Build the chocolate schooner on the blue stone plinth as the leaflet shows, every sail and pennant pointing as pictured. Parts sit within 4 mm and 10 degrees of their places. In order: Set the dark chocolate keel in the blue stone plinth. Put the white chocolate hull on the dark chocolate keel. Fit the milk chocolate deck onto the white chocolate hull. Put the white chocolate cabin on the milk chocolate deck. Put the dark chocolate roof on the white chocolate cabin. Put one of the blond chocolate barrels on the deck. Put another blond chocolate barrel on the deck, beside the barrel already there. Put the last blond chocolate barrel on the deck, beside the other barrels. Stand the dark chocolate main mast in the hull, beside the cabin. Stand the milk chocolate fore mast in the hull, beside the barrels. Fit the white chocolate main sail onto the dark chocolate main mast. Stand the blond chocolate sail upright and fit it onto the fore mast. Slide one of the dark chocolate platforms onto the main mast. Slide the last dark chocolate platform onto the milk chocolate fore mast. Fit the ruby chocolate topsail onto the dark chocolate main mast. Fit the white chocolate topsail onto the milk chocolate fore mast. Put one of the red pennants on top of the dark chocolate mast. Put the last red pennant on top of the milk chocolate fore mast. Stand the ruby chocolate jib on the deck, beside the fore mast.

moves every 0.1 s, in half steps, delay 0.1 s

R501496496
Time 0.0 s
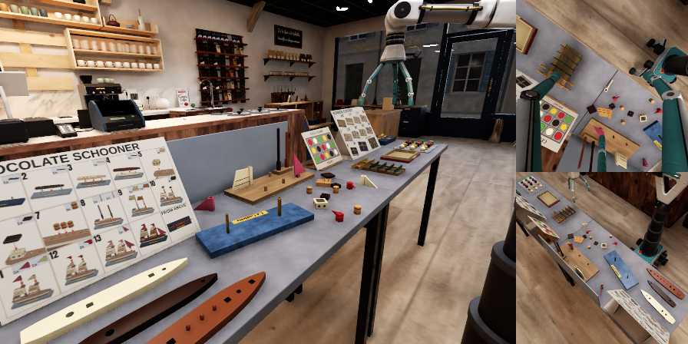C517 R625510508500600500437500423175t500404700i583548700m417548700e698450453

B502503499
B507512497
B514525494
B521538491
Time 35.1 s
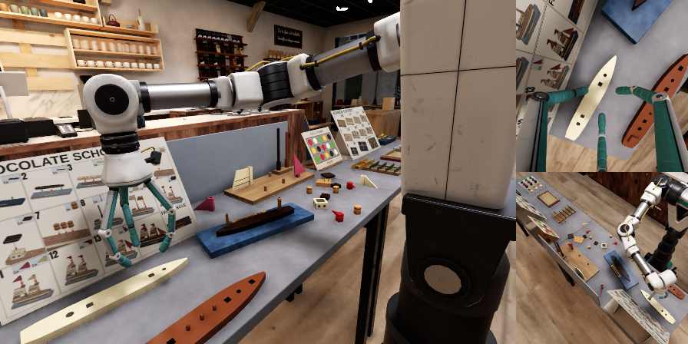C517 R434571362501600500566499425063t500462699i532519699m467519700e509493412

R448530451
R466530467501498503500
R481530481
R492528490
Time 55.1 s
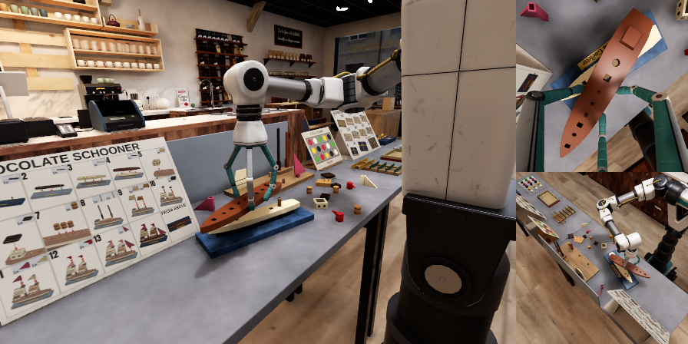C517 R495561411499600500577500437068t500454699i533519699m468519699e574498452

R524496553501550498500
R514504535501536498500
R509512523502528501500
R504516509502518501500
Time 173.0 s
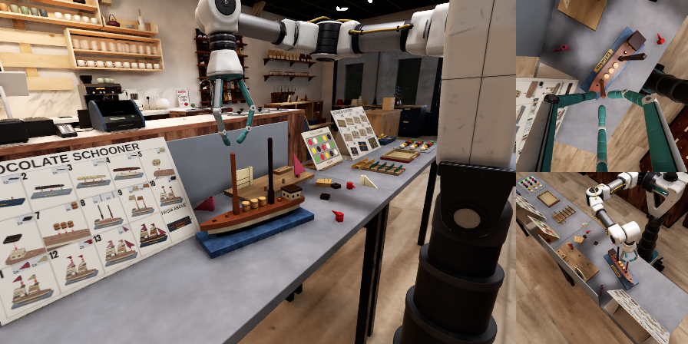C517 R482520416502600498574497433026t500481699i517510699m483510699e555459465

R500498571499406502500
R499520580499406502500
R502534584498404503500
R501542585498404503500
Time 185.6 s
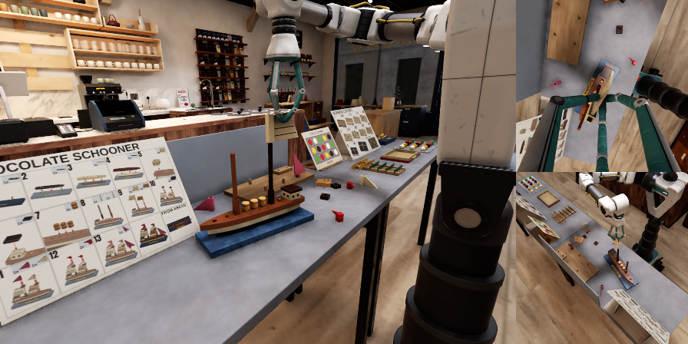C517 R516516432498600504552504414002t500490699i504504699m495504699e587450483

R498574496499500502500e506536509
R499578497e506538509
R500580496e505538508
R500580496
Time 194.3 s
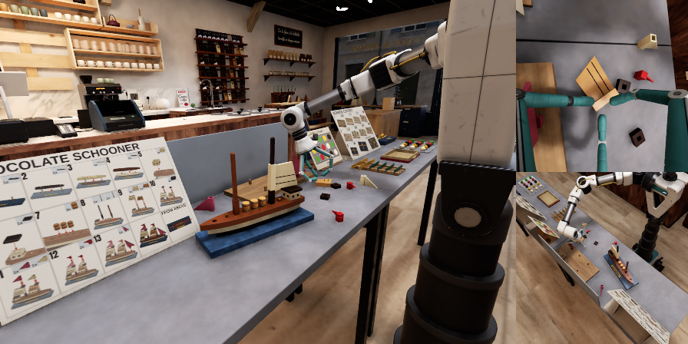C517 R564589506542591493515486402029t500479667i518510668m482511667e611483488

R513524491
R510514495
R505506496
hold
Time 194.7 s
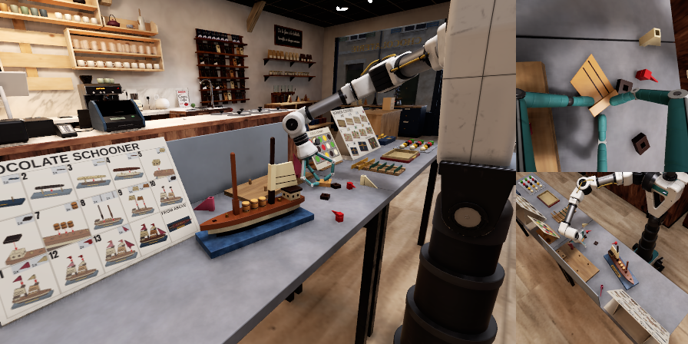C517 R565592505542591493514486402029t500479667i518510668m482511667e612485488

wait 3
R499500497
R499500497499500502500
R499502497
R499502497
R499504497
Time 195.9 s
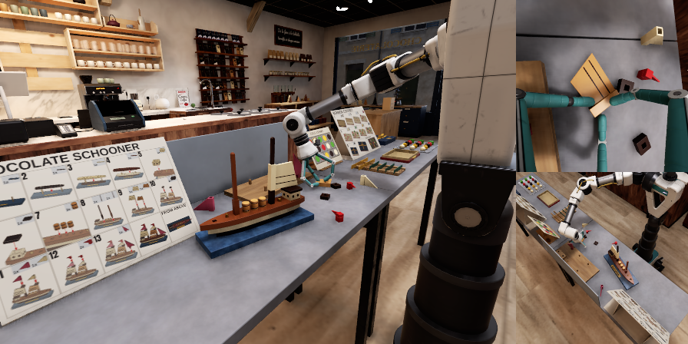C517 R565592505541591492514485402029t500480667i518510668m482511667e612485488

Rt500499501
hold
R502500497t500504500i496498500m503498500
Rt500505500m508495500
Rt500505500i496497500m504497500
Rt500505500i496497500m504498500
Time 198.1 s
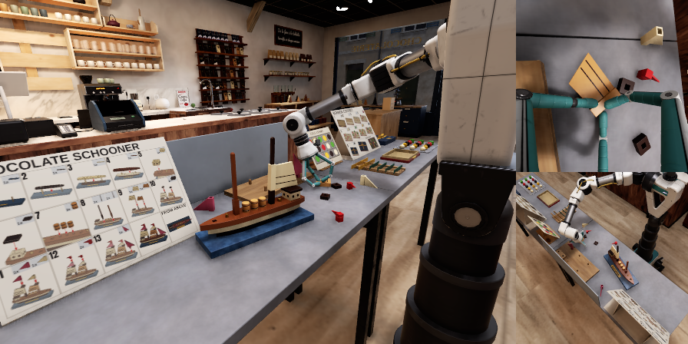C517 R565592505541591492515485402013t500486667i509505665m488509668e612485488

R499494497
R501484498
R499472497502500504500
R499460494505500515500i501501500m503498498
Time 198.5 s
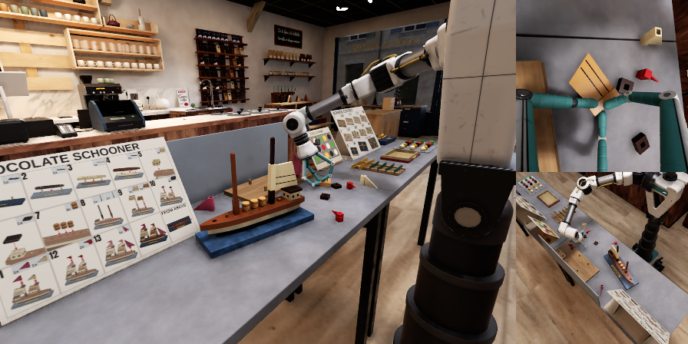C517 R565591505541591492515485402013t500485667i508505665m488507667e613484488

R494456487510498532500i502501501
R484456476517496556500m502499499
R472462466522494573500m501498499
R462470459525492584500t500504498i499500499m502496499
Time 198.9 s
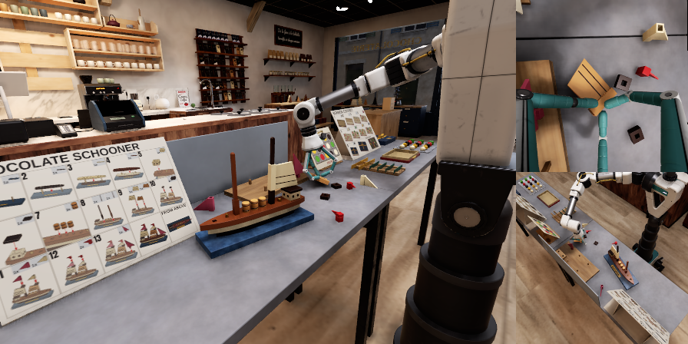C517 R561585503515599502519499402013t500486667i510506666m489508667e632479488

R457476456526492590500i498499499m503496499
R455484455526492590500
R457486456526492587500t500505497i498499499m504495498
R459492460523492576500m503495498
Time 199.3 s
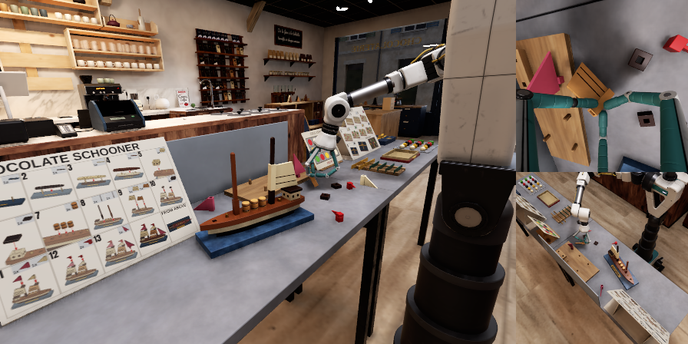C517 R550581497464592517517524405011t500486667i508505665m490508667e657478481

R466498464519494564500
R475510472516494550500m502494498
R484518480512496538500
R494522487507496523500t500503498i501501501m501495499
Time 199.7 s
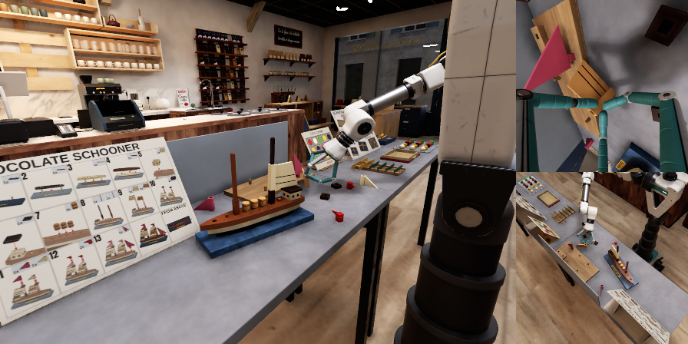C517 R543581493436573523510538408011t500486667i507504665m490508667e665480477

R498518492503498514500i502501501m500495499
hold
Rm501496499
hold
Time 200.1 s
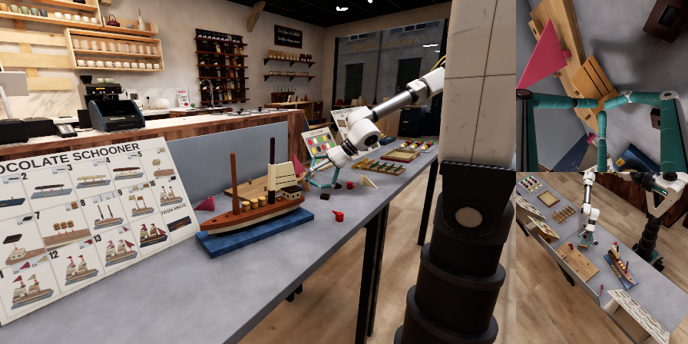C517 R543584493432569524509540409013t500486667i509505666m487507668e666482476

R499498497
hold
hold
hold
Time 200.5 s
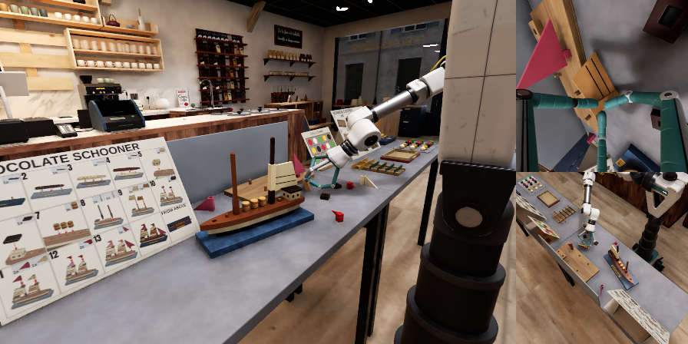C517 R543584493432569524509540409013t500486667i509505666m487508668e666482476

R502500497
R505500496
R509500494t500503499m504496497
R511500493
R511500493
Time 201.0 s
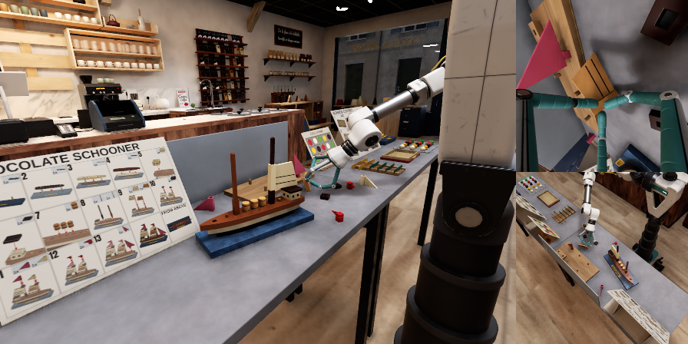C517 R544584492432569524509540409013t500486667i509505666m487507668e666482476

R511502493
R510502492
R510504492
R509504494
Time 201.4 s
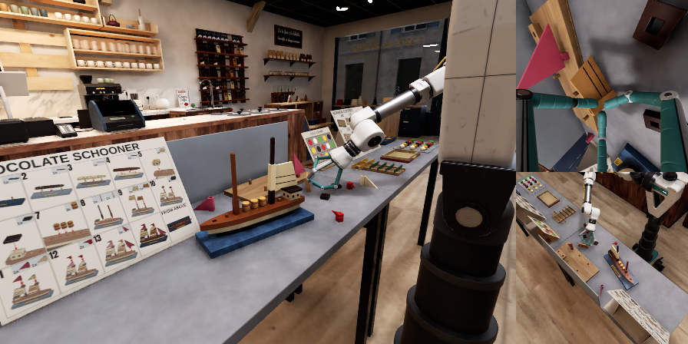C517 R546584492432569524509540409013t500486667i509505666m488507668e668481475

hold
R502500497
hold
hold
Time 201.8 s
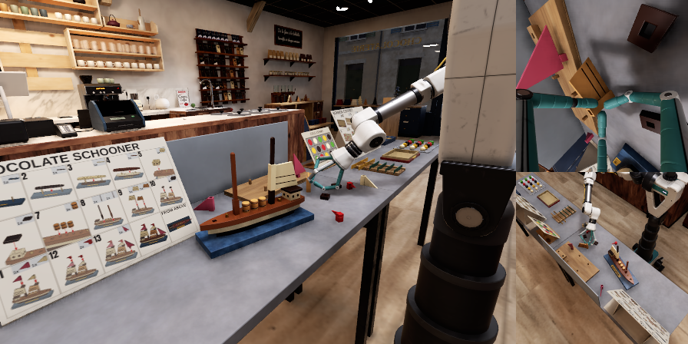C517 R547585492432569524509540409013t500486667i509505666m488507668e668481475

Rt500502499m502498499
Rt500501500m501500500
Rt500499500m499500500
Rt500498500i502501500m498501500
Rt500497500i503502500m497501500
Rt500496500i504502500m497502500
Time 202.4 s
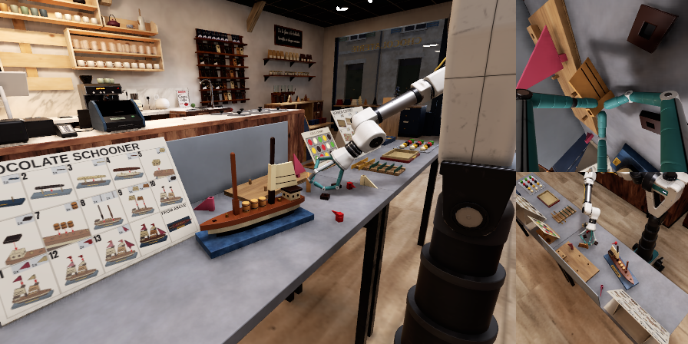C517 R547585492432569524509540409016t500484667i510506666m486508668e668481475

Rt500495500i506504501m496502500
Rt500496500i506503501
Rt500498500
Ri502501501
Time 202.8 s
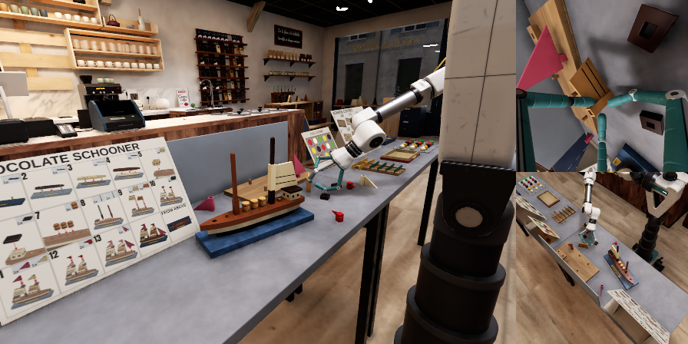C517 R546585492432569524509540409028t500479667i517510666m482510668e668481475

R503494495
R511486493
R518478490501500498500
R519474488504498498500
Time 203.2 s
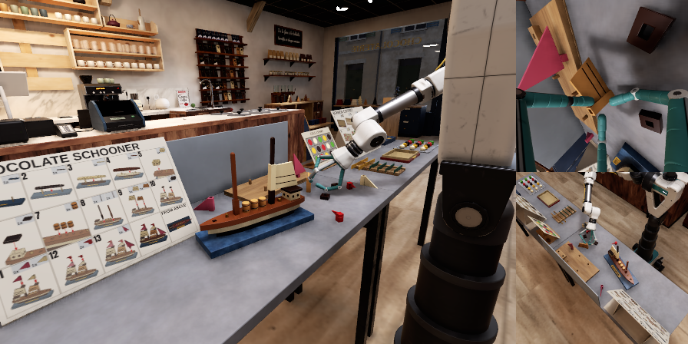C517 R548583491432569524509540409029t500479667i518510667m482510668e670480474

R514474490510490492500
R506472494520476484500
R499468497530460471500
R494462498537446464500
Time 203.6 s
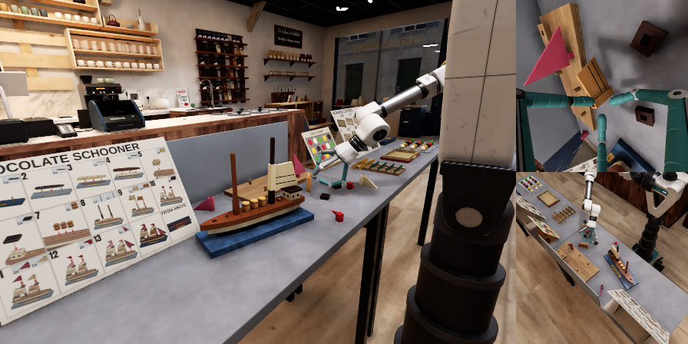C517 R550579491435572523522547415029t500479667i518510667m482510668e672477473

R492462497543436458500e485482512
R490464496543430458500
R491466499541426457500
R491468499538424458500
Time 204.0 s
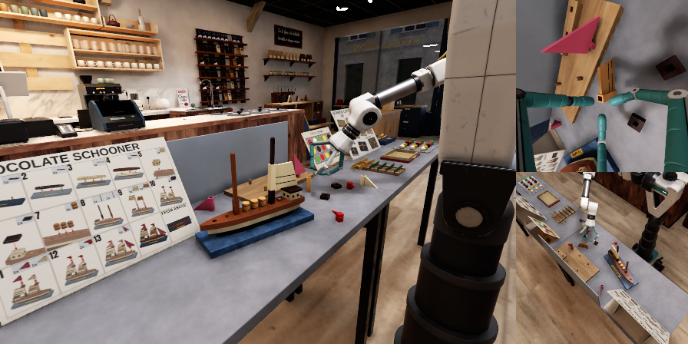C517 R549574491446582519563555445029t500479667i518510667m482510668e668475475

R491470499536422459500
R491470499533422459500
R490470501530420460500
R490470501526418462500
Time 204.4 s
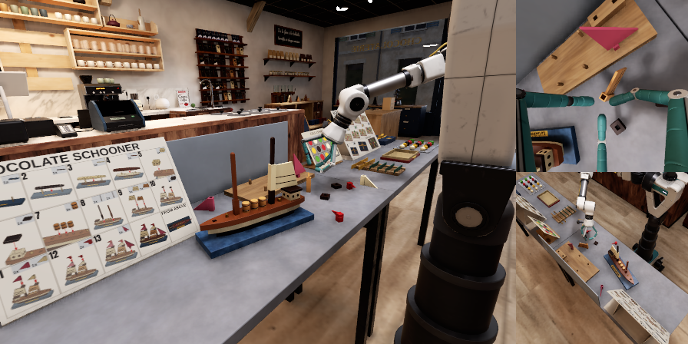C517 R549569491459590515590542491029t500479667i518510667m482510668e662474479

R490470501523416463500
R490470501520416465500e453484522
R491470499517414466500
R490470501514414466500
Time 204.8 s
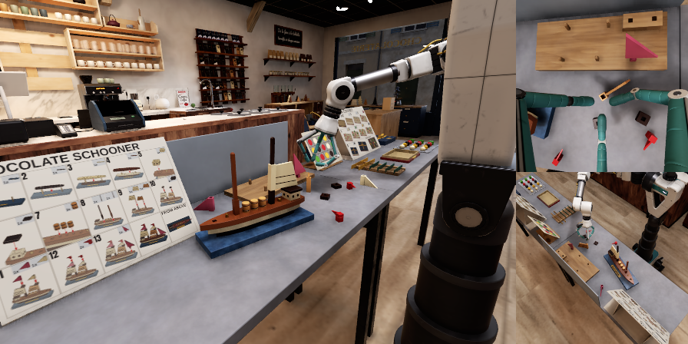C517 R548565491473596509589521541029t500479667i518510667m482510668e653471483

R490472501511412467500
R490474501508412469500
R490480501505412470500
R491488499501416472500e441490515
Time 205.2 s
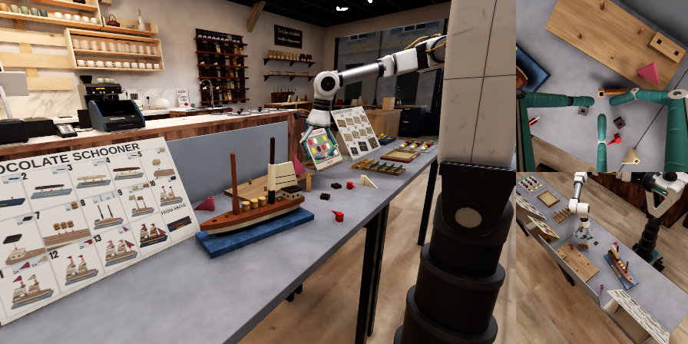C517 R548561491488599504558504581029t500479667i518510667m482510668e643470487

R491498499499424476500e445492513
R496506500497440482500
R498512499499458487500
R499522497
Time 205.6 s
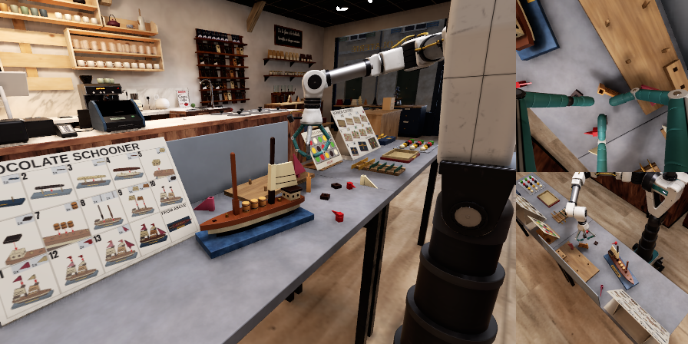C517 R547562492499600501524500597029t500479667i518510667m482510668e634469488

R499528497499490497500
R499528497
R499520497
hold
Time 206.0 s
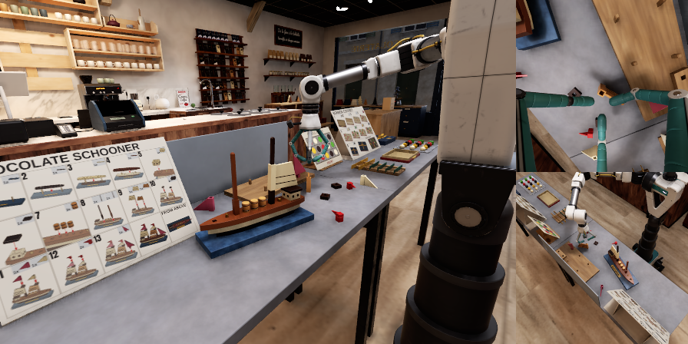C517 R547567492500600500519500598029t500479667i518510667m482510668e633470489

hold
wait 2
Rt500494508i505503508m495503507
Rt500473524i522513524m478513523
Rt500447531i546526531m454526531
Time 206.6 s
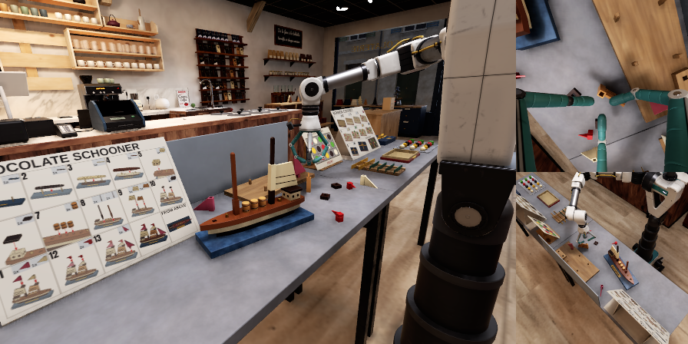C517 R547568491500600500519500598037t500474673i521512673m478512673e633471489

Rt500440521i549528522m451528522
Rt500462507i539523507m461523507
Rt500480500i520512500m480512500
Rt500492499
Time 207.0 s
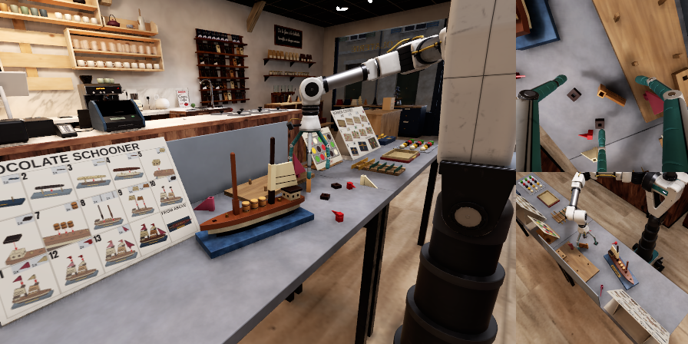C517 R547568491500600500519500598174t500408700i581547700m419547700e633471489

hold
Rt500501500i499499500m501499500
R501488498t500507500i494496500m506496500
R501474498t500512500i490494500m510494500
R501470498t500511499i491495499m509495499
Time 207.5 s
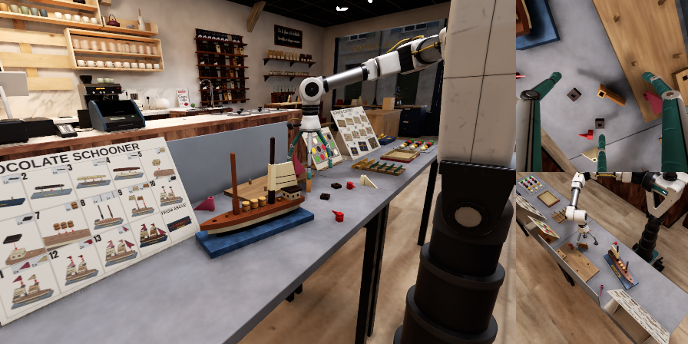C517 R547566492500600500519500598164t500411700i577544700m423544700e633470489

R500474496t500511499i491495499m509495499
R499496497t500512500i490495500m509495500
R499518497t500513500i489494500m511494500
R501530498t500513500i489494500m511494500
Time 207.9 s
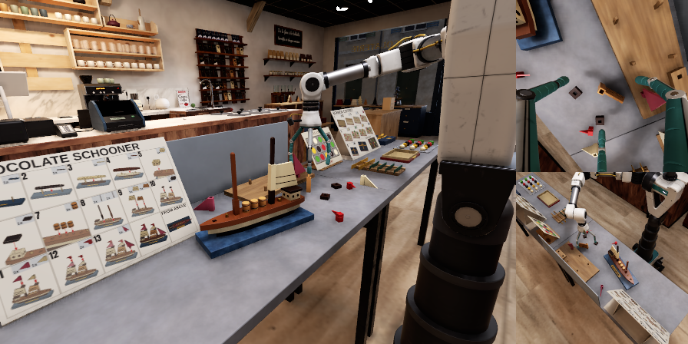C517 R547564492500600500519500598139t500425699i566538699m434538700e633470489

R501526498t500512500i490494500m510494500
R501516498t500513500i489494500m511494500
Rt500513500i489494500m511494500
Rt500512500i490494500m510494500
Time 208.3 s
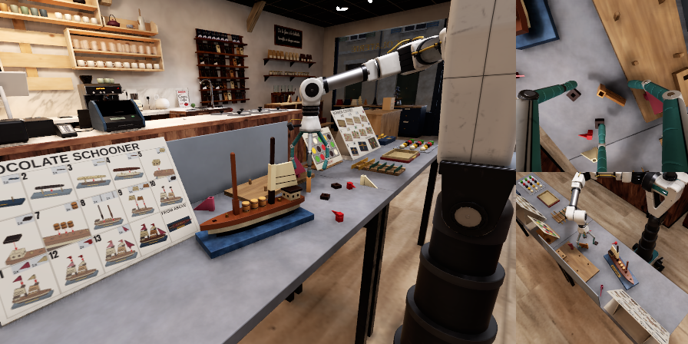C517 R548569492500600500519500598106t500443699i552530699m448530699e633471489

Rt500512500i490494500m510494500
Rt500512500i490494500m510494500
Rt500512500i490494500m510494500
R499500497t500512500i490494500m510494500
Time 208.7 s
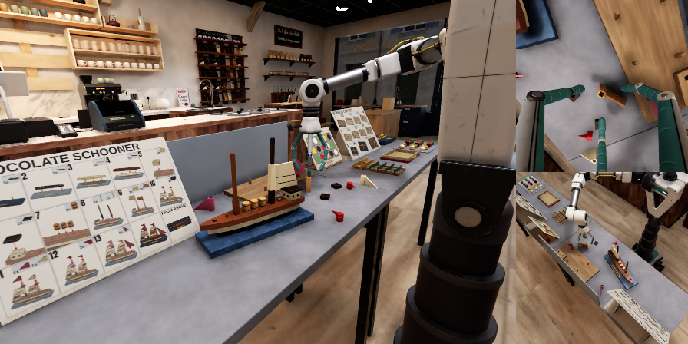C517 R548569492500600500519500598075t500459699i539523699m461523699e633471489

R498506496500498500500t500512500i490494500m510494500
R498518496t500512500i490494500m510494500
R498530496t500505500i490494500m510494500
R499538497t500504500i496497500m504498500
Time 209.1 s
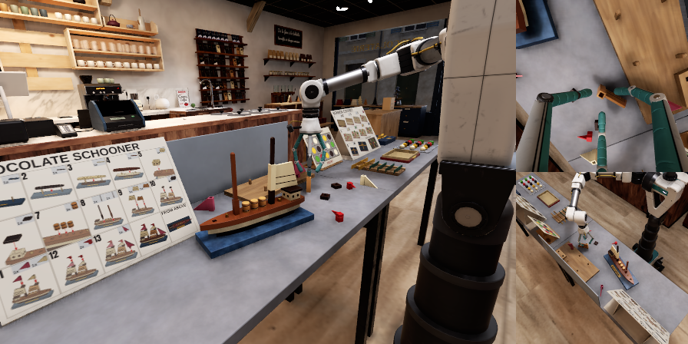C517 R547571492500600500518500598045t500474699i526515699m473515699e632473489

R501536498i496497500m504498500
R501528498t500504499i497498499m504498499
Rt500500501i499500500m501500500e500502500
Rt500499500i499500500m501499500
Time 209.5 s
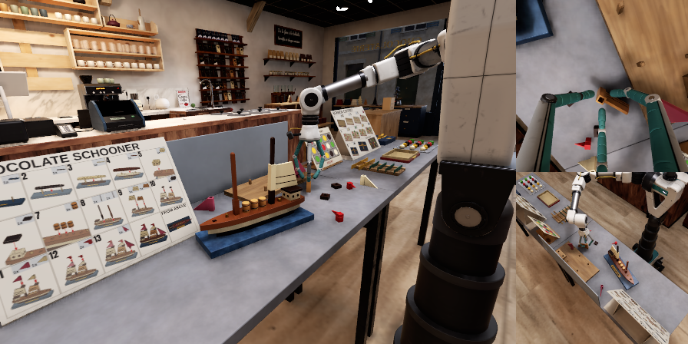C517 R547577492500600500518500598034t500478699i521512699m479512699e631475489

hold
hold
R499498497
Rt500504500i497498500m503498500
Rt500509500i492495500m508496500
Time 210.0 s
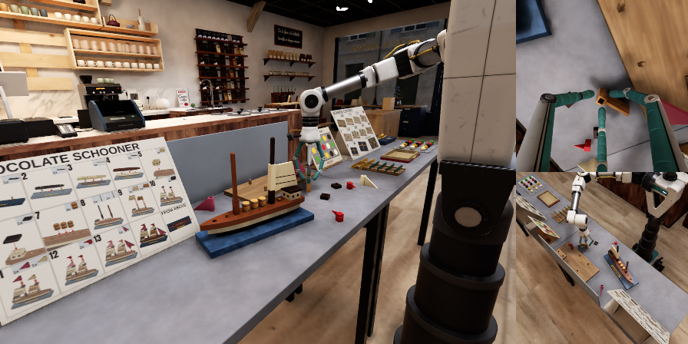C517 R547577492500600500518500598034t500476699i520512699m479512699e631474489

Rt500511500i491495500m509495500
Rt500503499i495497499m505497499
Rt500506498i491495497m510494497
Rt500509496i487492494m514492494
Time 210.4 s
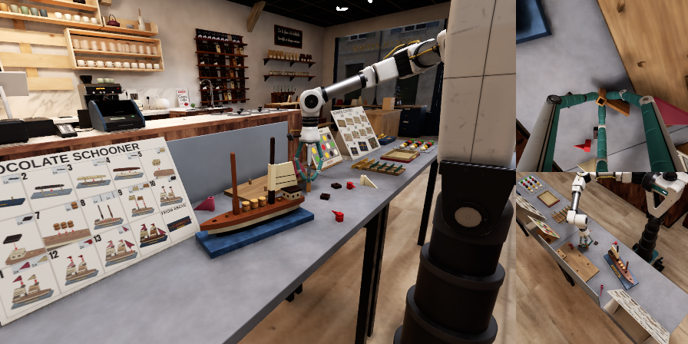C517 R547578492500600500518500598017t500485699i513507699m487507699e631474489

R500492496t500510497i488493495m513493495
R500476496
R496454491502502501500t500508498i488494496
R485428479500506500500
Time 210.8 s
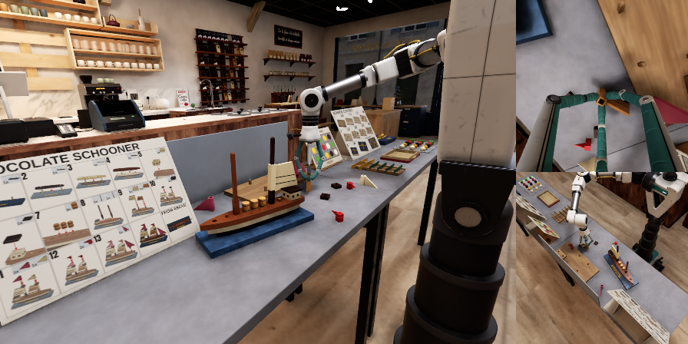C517 R547575491500600500518500598015t500486698i513506698m487507699e631473489

R473408464500510500500
R459394446500514500500
R451390436500516500500e469458504
R448388429500520500500
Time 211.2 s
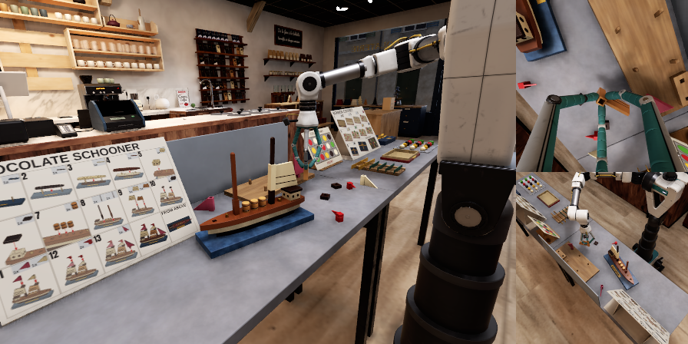C517 R541558484499600500526500597015t500486698i513507699m487507699e628468489

R448388429500522500500
R446388428500524500500
R446386428500524500500
R447388426498524499500
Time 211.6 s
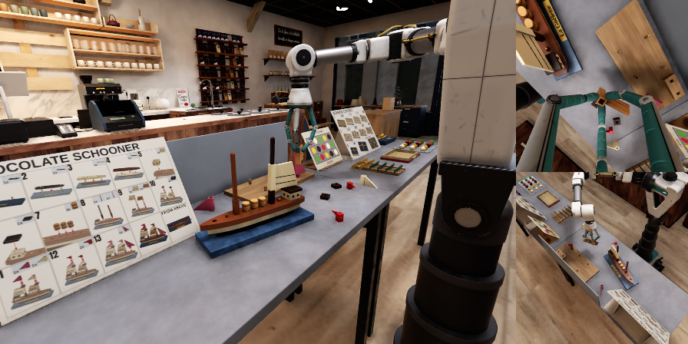C517 R532540472499600501538500592015t500486698i513507699m487507699e619460489

R447388426498526499500t500507498i487495496e437446491
R444394424500528500500
R440398419500528500500
R435408412500530500500
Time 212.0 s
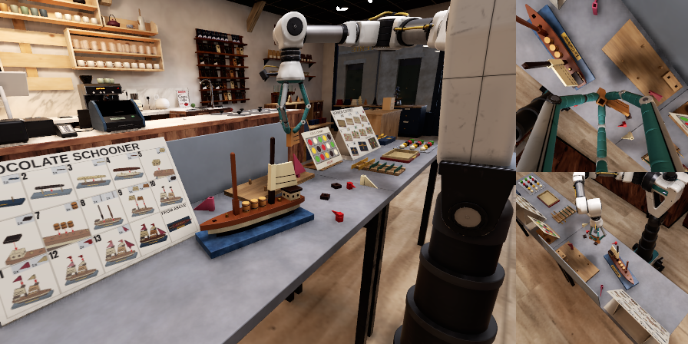C517 R523521460499600500553500585015t500486698i512507699m487507699e607450487

R431418407500530500500i487494495m513495495
R427428402500530500500
R423442397500528500500e401456459
R419456392500528500500e398460452
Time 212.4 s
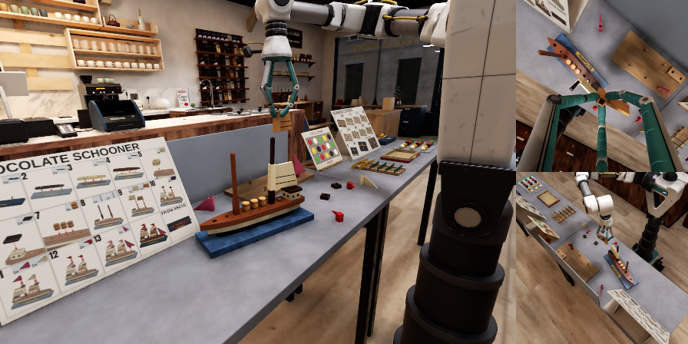C517 R510509444500600500567500574015t500486698i512507699m487507699e590442482

R417468388500526500500e397466447
R415480387500524500500e395476441
R417488391500522500500
R421494396499520502500
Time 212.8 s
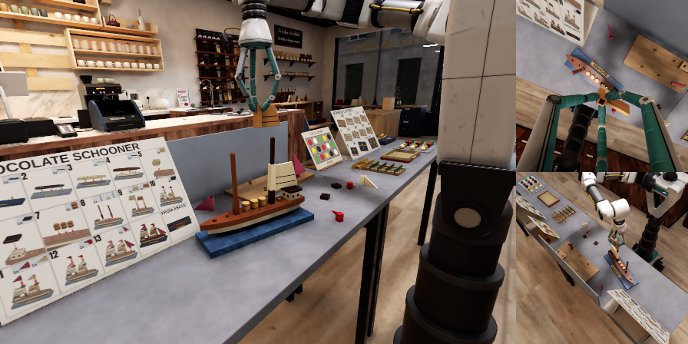C517 R496505426501600500577499564015t500486698i512507699m487507699e571437471

R433502408499518502500
R447512426501514503500
R463524446502510501500
R476534466502508501500
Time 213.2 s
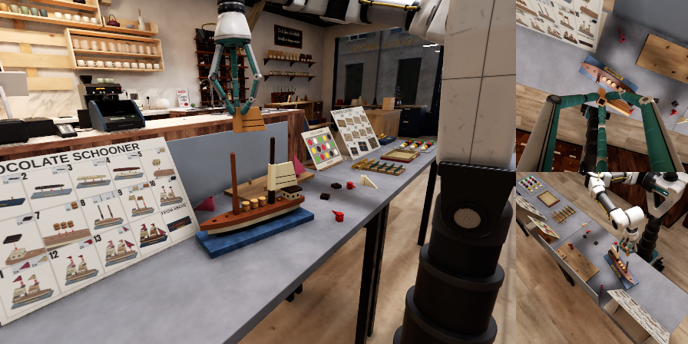C517 R485507411500600501583499556015t500486698i512507699m487507699e559437462

R487538480499506502500
R495534490499504502500
R499524494
R499514497
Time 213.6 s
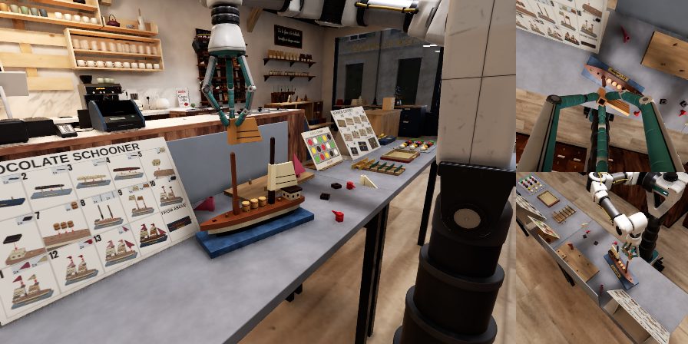C517 R484513410500600500584500554015t500486698i512507699m487507699e556440461

hold
R499502497
hold
hold
R499500497
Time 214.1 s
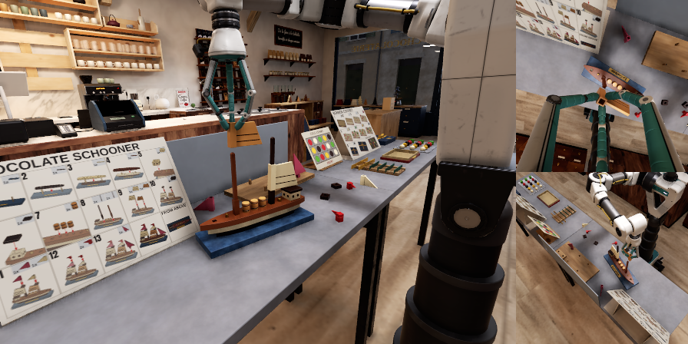C517 R484514410500600500584500554015t500486698i512507699m487507699e556440462

R500504500503500499500
R498506503504500498500
R498508503505502496500
R497508505
R497508505504500498500
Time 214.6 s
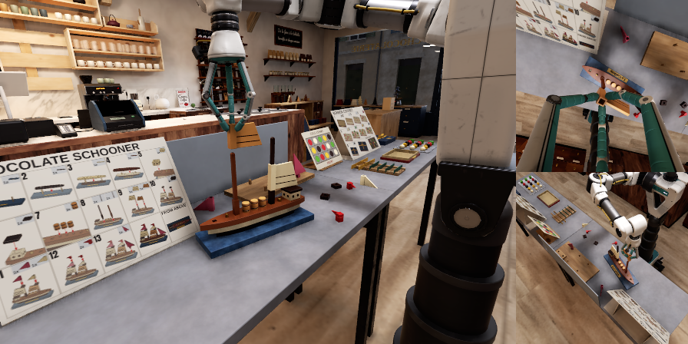C517 R483515411501600502584498554015t500486698i512507699m487507699e555441461

R498508506504500498500
R499508502
R499510497503500499500t500506498i486495494m514495495
R500508496
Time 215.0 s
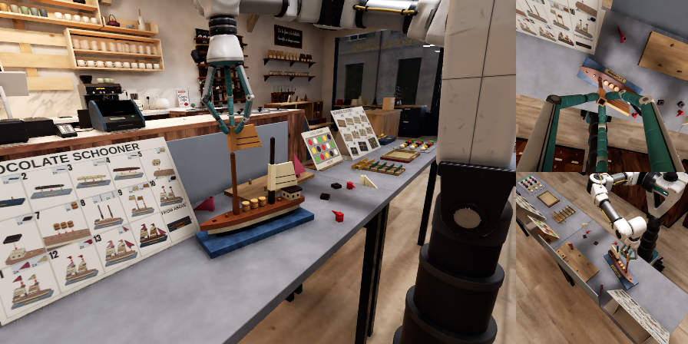C517 R483517413502600504585496553015t500486698i512507699m487507699e555441460

R500506496
R499504497
R499506497
R499508497
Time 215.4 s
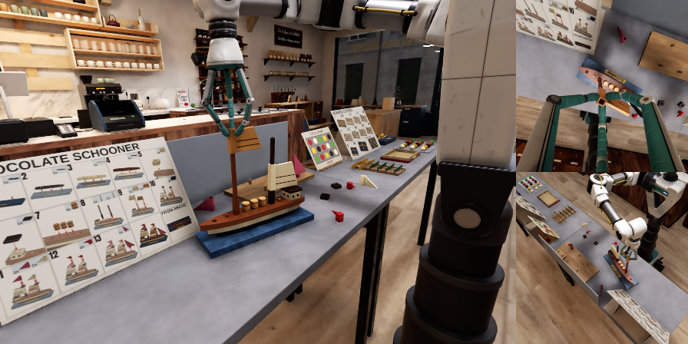C517 R483518412502600504584496553015t500487698i512507698m488508699e554442460

R502510497
hold
R501504498
R499500497
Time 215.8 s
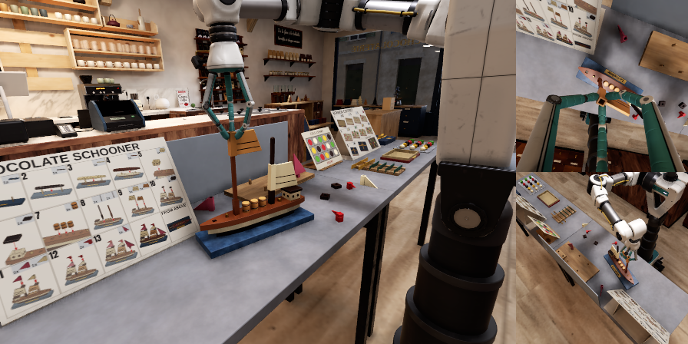C517 R483520412502600504584496553015t500487698i512507698m488508699e554442461

hold
hold
hold
R500512496
R499528497
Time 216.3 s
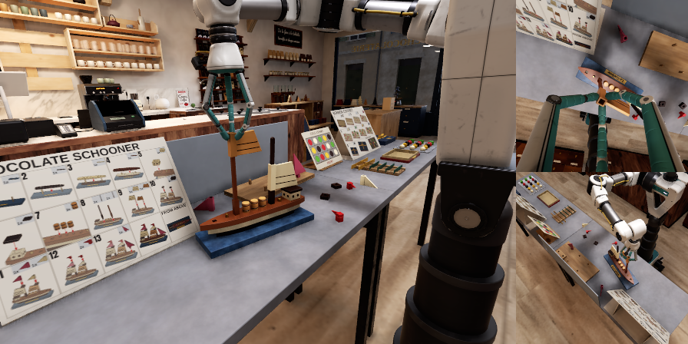C517 R483520412502600504584496553015t500487698i512507698m488508699e554443461

R499552497
R499568497
R500580496e491540504
R500582496e490536501
